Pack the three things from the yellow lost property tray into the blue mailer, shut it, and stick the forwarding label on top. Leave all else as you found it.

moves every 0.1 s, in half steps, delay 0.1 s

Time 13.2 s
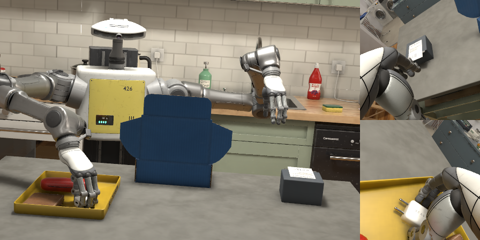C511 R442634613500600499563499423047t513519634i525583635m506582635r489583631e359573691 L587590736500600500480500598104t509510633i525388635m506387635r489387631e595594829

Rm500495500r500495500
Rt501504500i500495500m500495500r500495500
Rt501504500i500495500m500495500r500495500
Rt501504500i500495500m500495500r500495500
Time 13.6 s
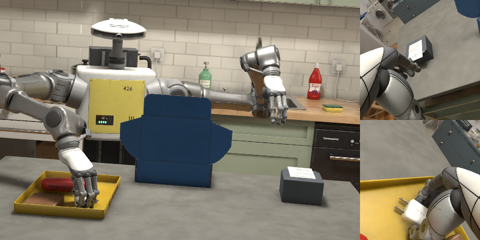C511 R442634613500600499563499423036t514523634i525576635m506575635r489576631e359573691 L587590736500600500480500598104t509510633i525388635m506387635r489387631e595594829

Rt501505500i500495500m500495500r500495500
Rt500500499i500498500m500500499r500495500
Rt501507499i500498499m500498499r500496500
Rt501514497i499495498m500497498
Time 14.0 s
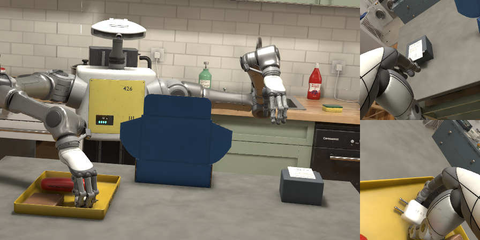C511 R442634613500600499564499423034t514523634i525573636m506573635r489570631e359573691 L587590736500600500480500598104t509510633i525388635m506387635r489387631e595594829

Rt502520496i499492498m500495499
Rt501518496
R498486502t501517496i499491498m500493498r500499500e506488499
R498462502t501516497i499490498
R498430514502500502500t501516496
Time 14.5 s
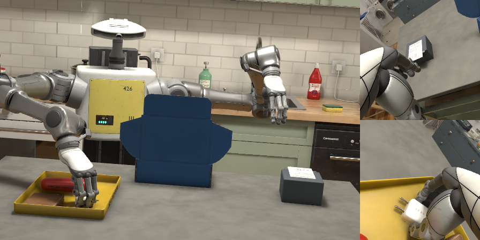C511 R442633613500600499564499423031t515526634i525573635m507574636r489568631e359573691 L587590736500600500480500598104t509510633i525388635m506387635r489387631e595594829

R495406536503504505500t501516496
R493402564507508507500t501516496
R490416594510512512500t501516496e479434521
R488432611512514516500t501516496e478428527
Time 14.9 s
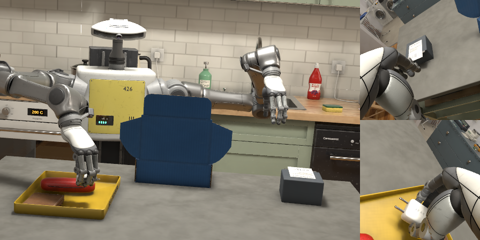C511 R442617620498600502561503421031t515526634i525573636m507573636r489568631e356562693 L587590736500600500480500598104t509510633i525388635m506387635r489387631e595594829

R487438619514514516500t501516496
R488442622514516516500t501516496
R490444624514516518500t501516496
R492450624511516520500t501516496e505440523
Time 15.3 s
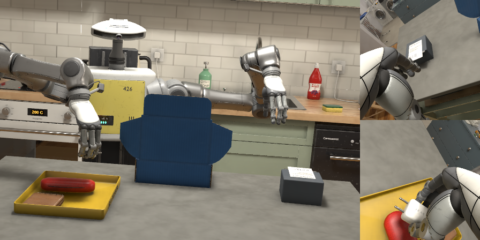C511 R439604643488599510552515416031t515526634i525573636m507573636r489567631e351549699 L587590736500600500480500598104t509510633i525388635m506387635r489387631e595594829

R495456629509516522500t501516496e513438522
R498468627507516523500t501516496e524442518
R500480621502514525500t501516496e534448513
R506490608499512522500t501516496e541454510
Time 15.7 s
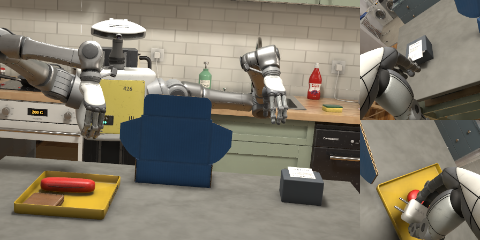C511 R438595669476596517539525412031t515526634i525573636m507573636r489567631e352537704 L587590736500600500480500598104t509510633i525388635m506387635r489387631e595594829

R510496595497512520500t501516496
R527502589496516514500t501516496
R555508591491522507500t501516496
R587514579486526498500t500516496
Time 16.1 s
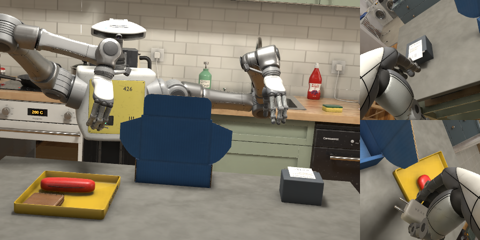C511 R440594689465592517527527408031t515526634i525573636m507573636r489567631e361528706 L587590736500600500480500598104t509510633i525388635m506387635r489387631e595594829

R609518554484526488500t500516496
R619520528481526477500t500516496
R622522510480526469500t500516496e610506494
R621526502481524467500t500516496e606514495
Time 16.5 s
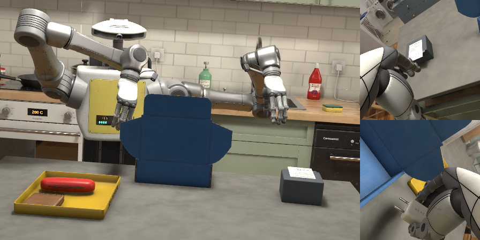C511 R462598701475596512511515402031t515526634i525573636m507573636r489567631e385524704 L587590736500600500480500598104t509510633i525388635m506387635r489387631e595593829

R620528495481524467500t500516496e604524497
R599538486484520471500t500516496e586536492
R559552470490512482500t500516496e551544483
R521546469495504491500t500516496
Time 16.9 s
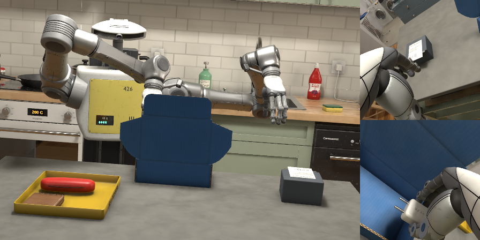C511 R487605700496600501496501400031t515526634i525573636m507573636r489567631e405528704 L587590736500600500480500598104t509510633i525388635m506387635r489387631e595593829

R501524480t500516496
Rt500516496
R498498502t500516496
Rt500516496
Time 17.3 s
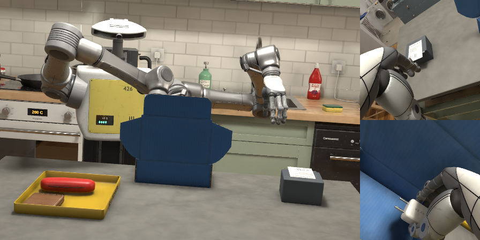C511 R490611695500600499494499400031t515526634i525573636m507573636r489567631e408532702 L586590736500600500480500598104t509510633i525388635m506387635r489387631e595593829

R498498502500500498500t500516496
R498502500t500516496
R496522497t500516496
R497544495t500516496
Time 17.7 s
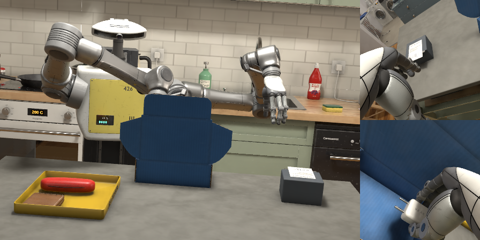C511 R490611695501600500494500400031t515526634i525573636m507573636r489567631e408533702 L587590736500600500480500598104t509510633i525388635m506387635r489387631e595593829

R499558494t500516496
R499560494t500516496
R499556496t500516496
R496552497t500516496e515530492
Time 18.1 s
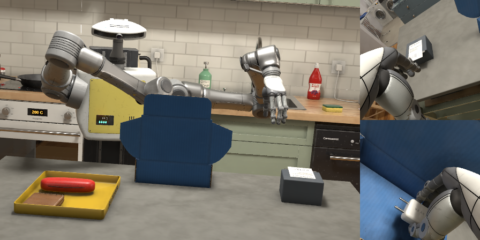C511 R490622694500600500494500400031t515526634i525573636m507573636r489567631e410540699 L587590736500600500480500598104t509510633i525388635m506387635r489387631e595593829

R496542499t500516496e513524494
R498530502t500516496
R498524502t500516496
R498520502t500516496
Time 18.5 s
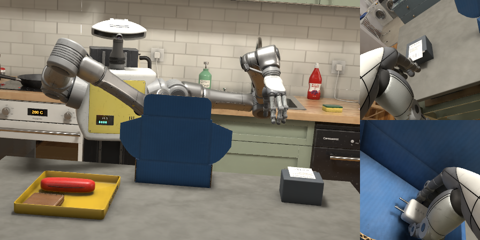C511 R490631693500600500494500400031t515526634i525573636m507573636r489567631e412545697 L587590736500600500480500598104t509510633i525388635m506387635r489387631e595593829

R498510502t500516496
Rt500516496
Rt500516496
Rt500516496
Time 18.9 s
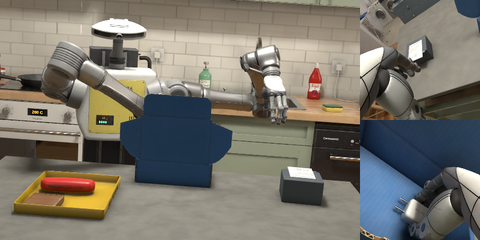C511 R490634693501600499494499400031t514526634i525573636m507573635r489567631e412547696 L587590736500600500480500598104t509510633i525388635m506387635r489387631e595593829

Rt500516496
Rt500512497i500493498m500495498
Rt500504499i500498499m500498499
R498496500t500499500i500501500m500501500
Rr500501500
R498492502i500501500m500501500r500502500
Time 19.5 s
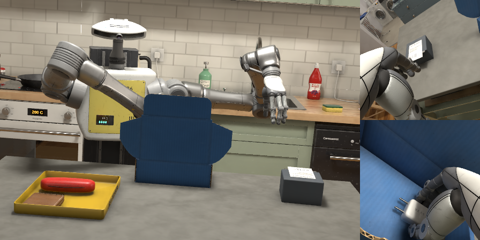C511 R490634693501600500494500400034t514524634i525574635m507574635r489568631e412547696 L587590736500600500480500598104t509510633i525388635m506387635r489387631e595593829

R498474502t500499500i500501500m500501500r500502500
R497452504t500498500i500503500m500503500r500504500
R497426508t499494500i500507500m500507500r500508500
R494408511502498502500t499492500i500510500m500509500r500512500e485442522
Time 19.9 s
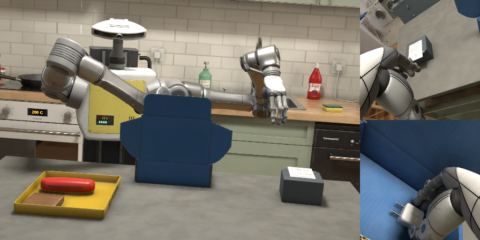C511 R490627693501600499494500400038t514522634i525577636m507577635r489571631e411544697 L587590736500600500480500598104t509510633i525388635m506387635r489387631e595593829

R477402519507492509500t498491500i500511500m500511500r500516500e470436524
R456412526516486516500t498490500i500510500m500511500r500515500e456442522
R433442529523480526500t498490500i500510500m500511500r500514500
R419470527528474530500t498489500i500510500m500510500r500512500
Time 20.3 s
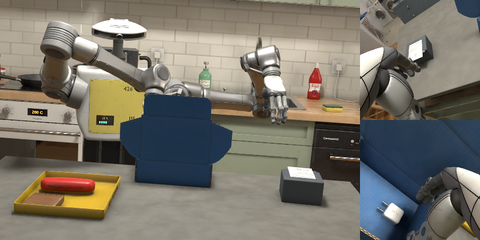C511 R484609698493600506500506400064t512511634i525590636m507591636r489590632e404532701 L587590736500600500480500598104t509510633i525388635m506387635r489387631e595594829

R415488528532472533500t498489500i500511500m500510500r500511500
R415494530532472533500t498489500i500511500m500510500r500510500
R413494532531472535500t498490499i500511500m499511500r500510500
R413494532531472535500m499508500r500508500
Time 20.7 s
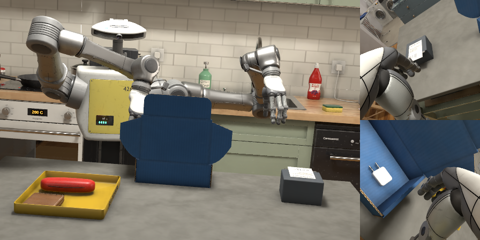C511 R466606704468592522516528405093t510496634i525605636m507604636r489605632e393529702 L587590736500600500480500598104t509510633i525388635m506387635r489387631e595593829

R414492532531474535500
R415494530531474535500
R413496528532472533500
R412496523534470531500
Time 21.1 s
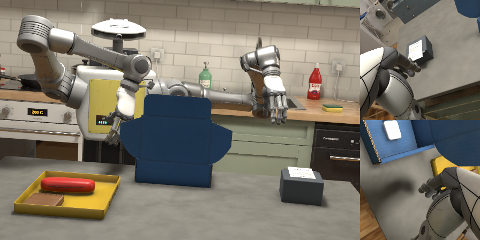C511 R448604710443576532523552418102t509492633i525610636m506610636r489611632e385528702 L587590736500600500480500598104t509510633i525388635m506387635r489387631e595594829

R410494509535470525500
R411494487538470520500
R420494450540472506500
R434494414540476490500e416548492
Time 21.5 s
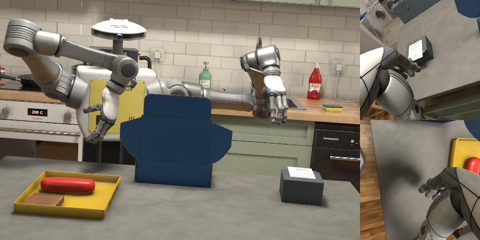C511 R429602710426557534529574439102t509491633i525610636m506610636r489611632e375532700 L587590736500600500480500598104t509510633i525388635m506387635r489387631e595594829

R454496386536482475500
R470496374531488468500
R479496370524490463500
R483496370518490462500
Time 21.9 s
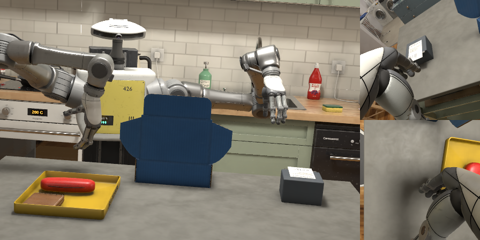C511 R422601687432561541549579463102t509491633i525610636m506610636r489611632e359543699 L586590736500600500480500598104t509510633i525388635m506387635r489387631e595594829

R483500370512488461500
R482502372504484458500e500540486
R482504374494482457500
R481504378484480457500
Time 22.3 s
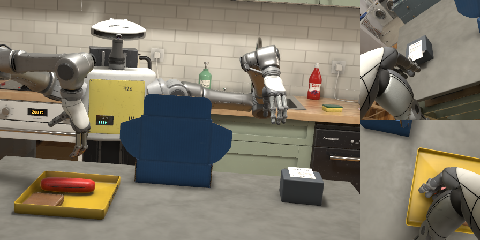C511 R419602660448575540573564475102t509491633i525610636m506610636r489611632e356552696 L587590736500600500480500598104t509510633i525388635m506387635r489387631e595594829

R482508386478480456500
R481508392474480458500
R483510396474480460500e501534494
R482512398472480459500
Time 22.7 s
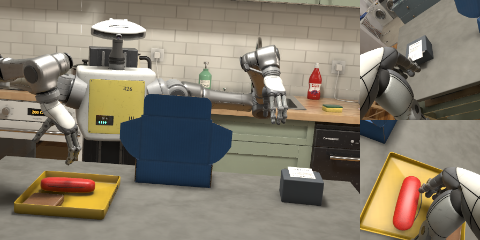C511 R416604635470593523591535479102t509492633i525610636m506610636r489611632e354560694 L587590736500600500480500598104t509510633i525388635m506387635r489387631e595594829

R484516399472482459500
R486526403474482460500
R490546428480486471500
R494560459486492482500
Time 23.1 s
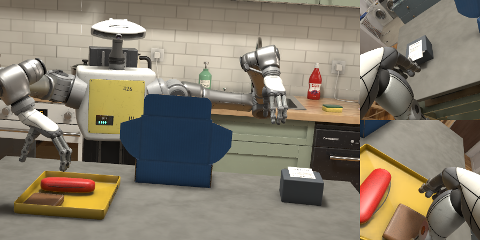C511 R414609614495600504599505488102t509491633i525610636m506610636r489611632e357568692 L587590736500600500480500598104t509510633i525388635m506387635r489387631e595594829

R498544484
hold
hold
hold
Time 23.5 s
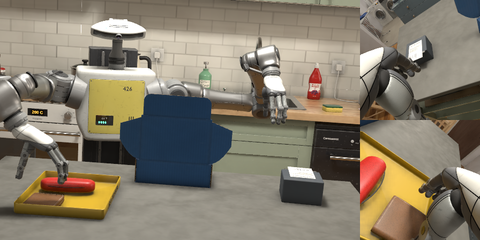C511 R414616610500600500600500490102t509492633i525610636m506610636r489611632e359575691 L587590736500600500480500598104t509510633i525388635m506387635r489387631e595594829

hold
hold
R522514499499500494500
R547528497497500490500e526518490
R563540495498502488500
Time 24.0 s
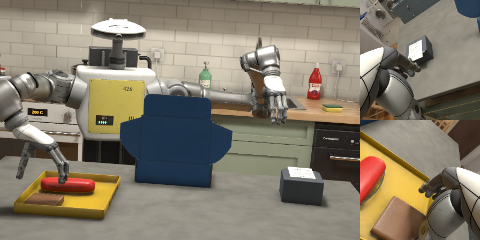C511 R416617610501600499599498490102t509491633i525610636m506610636r489611632e359575691 L587590736500600500480500598104t509510633i525388635m506387635r489387631e595594829

R563538495498502488500
R549538497499502490500
R529532498499500494500
R514524500
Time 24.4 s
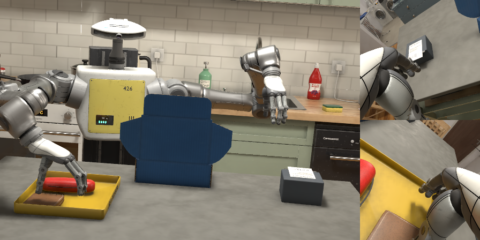C511 R428625609509600499599491489102t509491633i525610636m506610636r489611632e365581689 L587590736500600500480500598104t509510633i525388635m506387635r489387631e595594829

R510516501
R516508504
R520502505
R508488503500500500500t501504502
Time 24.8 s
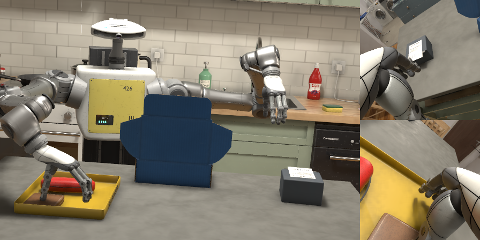C511 R432629608510599498599490489104t509488632i525610636m506610636r489611632e367583689 L587590736500600500480500598104t509510633i525388635m506387635r489387631e595594829

R485476504500500502500t501505502
R458474508501500506500
R444480510501500510500t500501500e477476507
R442486510500500512500t500499500e479480503
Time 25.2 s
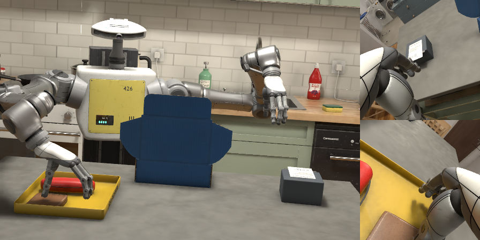C511 R430626609507600499599492489101t509493634i525610636m506610636r489611632e366581689 L587590736500600500480500598104t509510633i525388635m506387635r489387631e595594829

R448488509503500510500e485484508
R467494507
R487494504502500502500
hold
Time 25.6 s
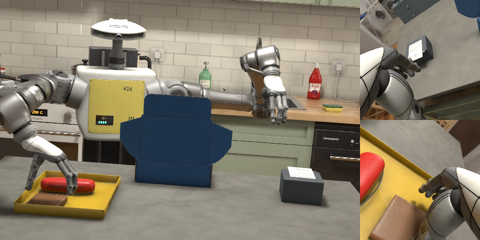C511 R420624610501600500599499489102t509492634i525610636m506610636r489611632e361578690 L587590736500600500480500598104t509510633i525388635m506387635r489387631e595594829

hold
R493512503
R492526503
R492532503
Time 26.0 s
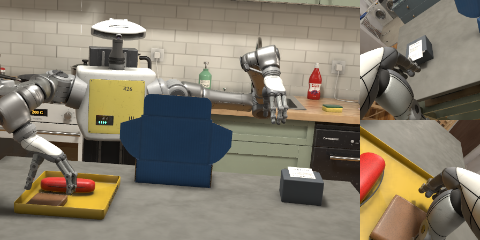C511 R420624610500600500599500489102t509492634i525610636m506610636r489611632e361578690 L587590736500600500480500598104t509510633i525388635m506387635r489387631e595594829

R496530501
R500530502
R500530502
R498518502
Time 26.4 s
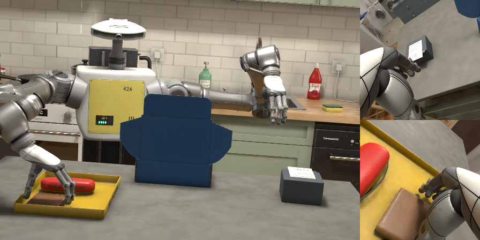C511 R419631610500600500599500489102t509492634i525610636m506610636r489611632e360582690 L587590736500600500480500598104t509510633i525388635m506387635r489387631e595594829

hold
hold
hold
Rt501504500i500499500m500497500r500498500
Rt501505500i500498500m500496500r500496500
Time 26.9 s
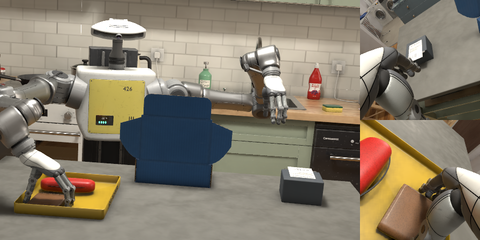C511 R419634610500600500599500489102t509492634i525610636m506610636r489611632e360583690 L587590736500600500480500598104t509510633i525388635m506387635r489387631e595594829

Rt501505500i500497500m500496500
Rt501504500i500496500m500496500r500496500
Rt501505500i500496500m500496500r500496500
Rt501505500i500497500m500496500r500496500
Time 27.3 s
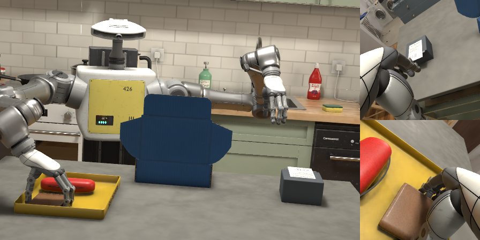C511 R419634610500600500599500489092t510498634i525606636m506606636r489607632e360583690 L587590736500600500480500598104t509510633i525388635m506387635r489387631e595594829

Rt500504501i500499500m501500500r500496500
Rt500513501i500496501m500498500
Rt501522501i499491502m500495500r500498500
Rt501523501i499489502m500493500r500497500
R497484504t500522500i499487501m500492500
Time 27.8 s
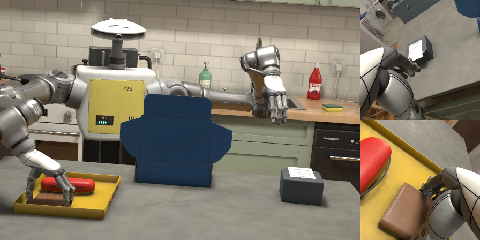C511 R419634610500600500599500489087t511501634i525604636m506604636r489604631e360583690 L587590736500600500480500598104t509510633i525388635m506387635r489387631e595594829

R499460504t500521500r500496500
R504428511500502502500t500521500
R513402524501504506500t500521500i500489501r500496501e497442504
R526392546506508513500t500521500
